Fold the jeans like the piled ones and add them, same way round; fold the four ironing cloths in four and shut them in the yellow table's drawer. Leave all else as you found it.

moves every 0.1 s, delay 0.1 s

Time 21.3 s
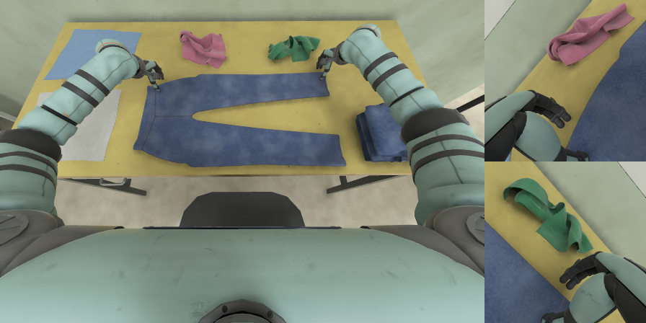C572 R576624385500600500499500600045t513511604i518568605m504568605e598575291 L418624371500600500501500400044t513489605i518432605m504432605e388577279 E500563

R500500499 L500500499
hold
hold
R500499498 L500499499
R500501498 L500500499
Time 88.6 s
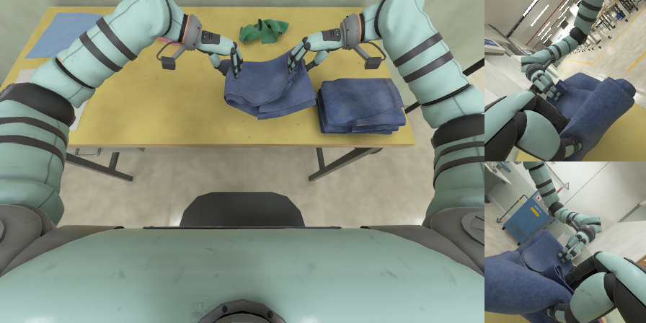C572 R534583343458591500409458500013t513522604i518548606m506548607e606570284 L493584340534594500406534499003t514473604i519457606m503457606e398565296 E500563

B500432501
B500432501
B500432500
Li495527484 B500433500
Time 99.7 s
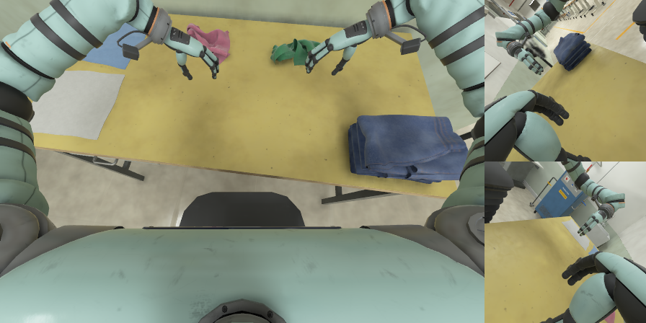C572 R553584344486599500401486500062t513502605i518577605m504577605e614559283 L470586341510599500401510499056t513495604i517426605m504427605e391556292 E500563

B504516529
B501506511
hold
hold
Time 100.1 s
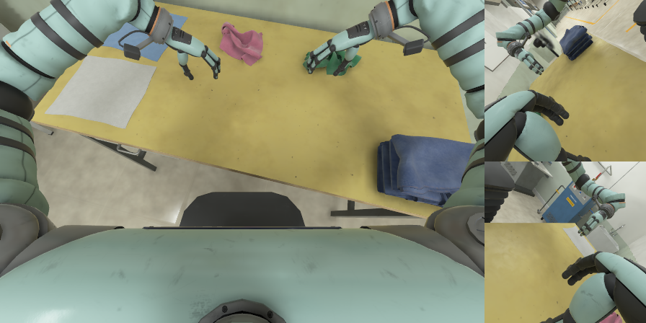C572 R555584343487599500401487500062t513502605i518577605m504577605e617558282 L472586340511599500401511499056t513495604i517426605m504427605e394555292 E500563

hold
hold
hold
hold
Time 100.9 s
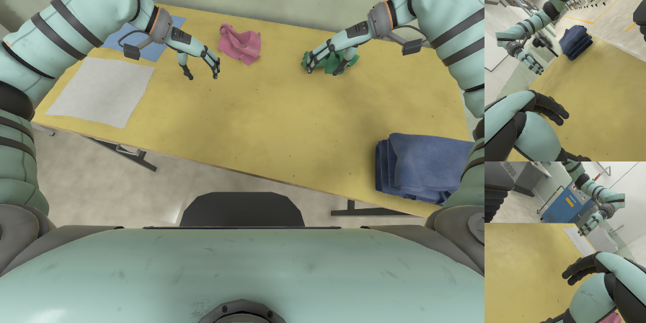C572 R554584343486599500401486500062t513502605i518577605m504577605e615559283 L471586341510599500401510499056t513495604i517426605m504427605e392556293 E500563

R505502506500508499500t500509500i500489500m500491500 L499500499500497500500t500489500i500511500m500510500
R507502507500510499500t500512500i500487500m500488500 L500500498500496500500t500495500i500506500m500506500
R507503507500511499500t500511500i500488500m500488500 L501500498500495501500t500490499i500506500
R508504508500512499500t500509500i500495500m500495500 L500501498500495501500t500499500i500501500m500502500
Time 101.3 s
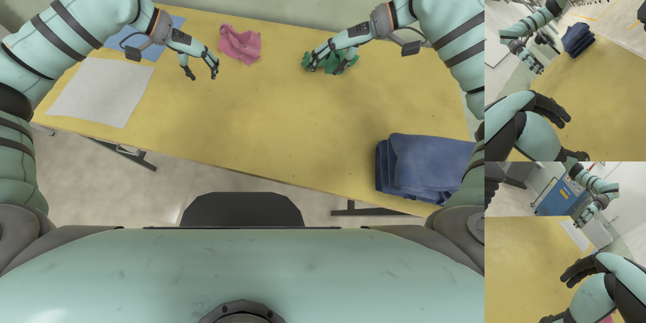C572 R556585346487599501401487510047t513509605i518568605m504569606e616559281 L471586340510599500401510495041t513488604i517434605m504434605e392556292 E500563

R509504509500513499500t500503500i500496500m500495500 L500501498501496501500t500497500i500505500m500505500
R509504510500513498500t500503500 L501501498500495500500t500497501
R509505510500513498500t500502499i500498500m500498499 L501501498500495500500t501489499i500507499m500503499
R509505511499514499500t501513497i500491498m500495498 L501500499500495501500t500499500i500501500m500502500
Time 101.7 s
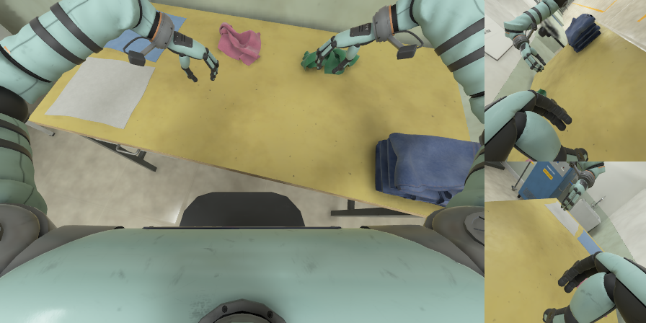C572 R560588351490599503405489529033t513516605i518561605m504562606e617559280 L471588340509600501401509488034t513485604i517438605m504438605e390555291 E500563

R509505511499515499500t500503500i500499500m500499500 L501500499500494501500t500495499i500503500m500503499
R510506512500515499500t500499501i500502501m500501501 L502501498500494501500t499503501i500498501m500500501
R511507512500515498500i500505501m500502501 L501502498500494501500
R511507513500515498500 L501501498500494501500
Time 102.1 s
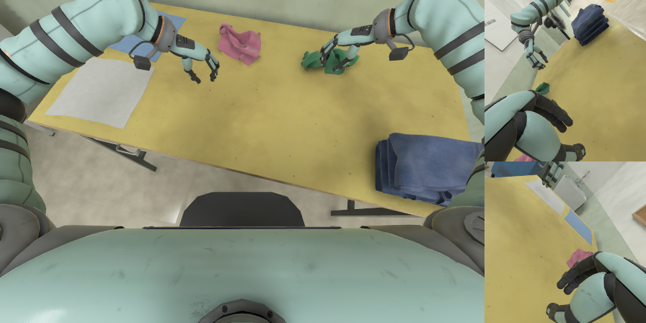C572 R564591356492600503414491550025t513522604i518558605m504560605e618559279 L472589340507600501402507479026t513480604i517441605m504440605e390555291 E500563

R510507513500516499500t500498500 L502501498500494501500t500501500
R510507513500516499500 L502501498500493500500
R511507514500516498500 L502501498500493500500
R511507514500516499500 L502501498500494501500
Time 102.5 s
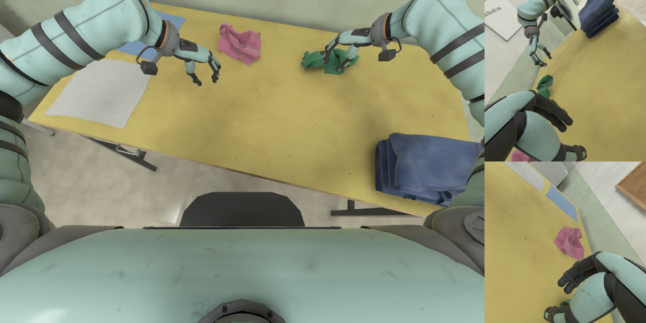C572 R569595363495600504428494569030t513518605i518561605m504561605e617559279 L473590340506600502405506469030t513482605i517439605m504439606e389554290 E500563

R511508514500516499500 L502501499500494501500
R512509514499516498500 L502501498500494501500
R512508514499516499500 L502502498500494501500
R513508514500516499500 L502502498500495501500
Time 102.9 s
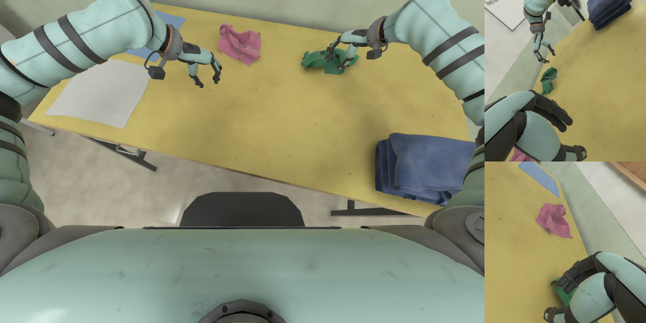C572 R575600369497600503447496585030t513518605i518561605m504561605e616559281 L474591339504600502408505460030t513482605i517439605m504439606e389554291 E500563

R513508514500516499500 L503501498499495501500
R513508514499515499500 L503501498499495501500
R513508515499515499500 L503501498500495501500
R511509515499515499500 L503501498500495501500
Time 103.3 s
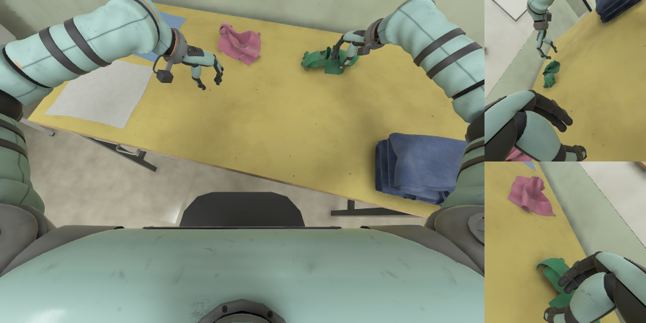C572 R581604376499600502469498595030t513518605i518561605m504561605e613560284 L475592339503600501412503453030t513482605i517439605m504439606e390553291 E500563

R510510514499515499500 L503500498499494501500
R510509514500514500500 L503500498499494501500
R508510513500513500500 L504501498500494501500
R506511513500513499500 L504502498500493501500
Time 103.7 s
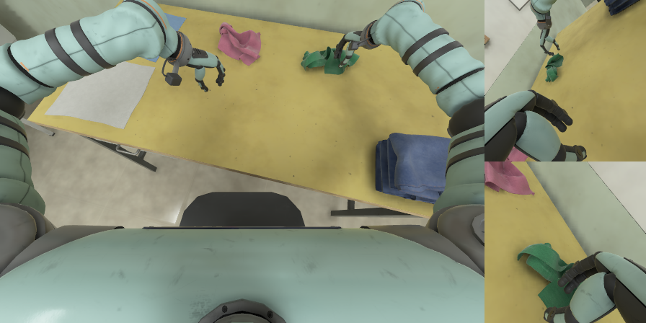C572 R586609383499600500491500600030t513518605i518561605m504561605e608562289 L477593339501600500416501445030t513482605i517439605m504439606e391553292 E500563

R505511513500513499500 L504502498500493500500
R504513513500512499500 L505501498500492500500
R503514512500511499500 L505501497500491500500
R502514510500510500500 L505502497500491500500
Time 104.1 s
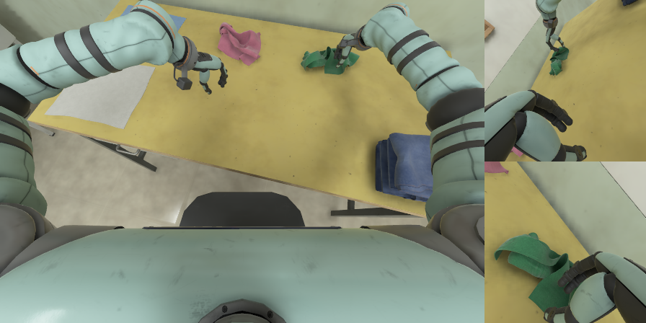C572 R589615390500600499511501599030t513518605i518561605m504561605e601564294 L479594338500600500423500436030t513482605i517439605m504439606e393553294 E500563

R501512509501509500500 L505501498500491500500
R501507504 L503500498
R500501500 L501499498500498500500
hold
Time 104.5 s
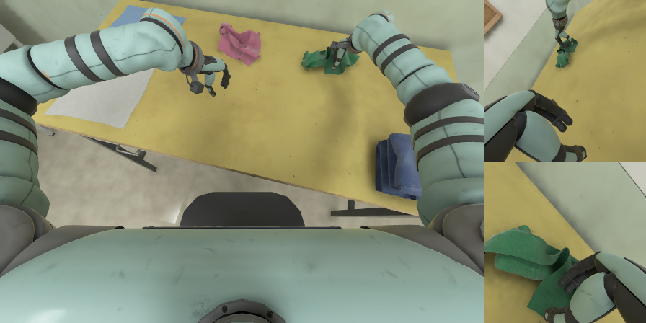C572 R590621394500600500523500597030t513518605i518561605m504561605e593566298 L481595338500600500431500428030t513482605i517439605m504439606e395554295 E500563

R499498498500501500500
hold
hold
hold
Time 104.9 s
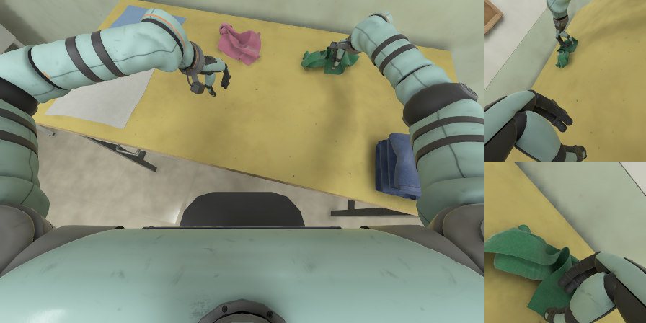C572 R590621394500600500524500597030t513518605i518561605m504561605e593566298 L481595338500600500432500427030t513482605i517439605m504439606e395554295 E500563

hold
L499499499
R499497498
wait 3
R500503499
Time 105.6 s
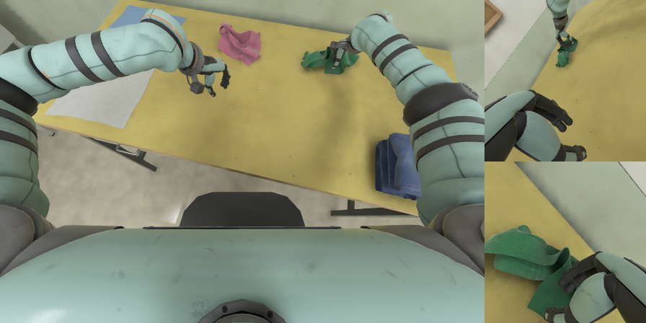C572 R589621394500600500524500597030t513518605i518561605m504561605e593566298 L481596338500600500431500427030t513482605i517439605m504439606e395554295 E500563

R500509499501500500500
R499511499
R500510499
R499505499
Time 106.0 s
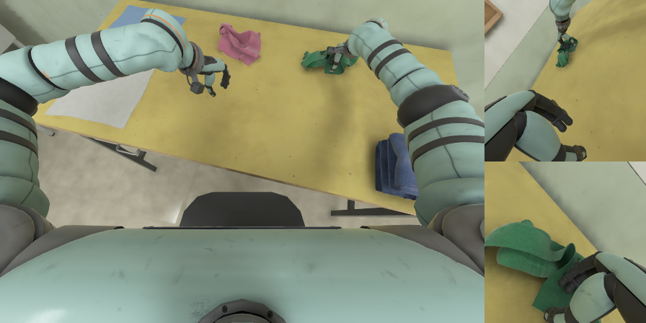C572 R590626394500600500524500597030t513518605i518561605m504561605e591567298 L481596338500600500431500427030t513482605i517439605m504439606e395554295 E500563

R499500498
L499498498
hold
R500498498
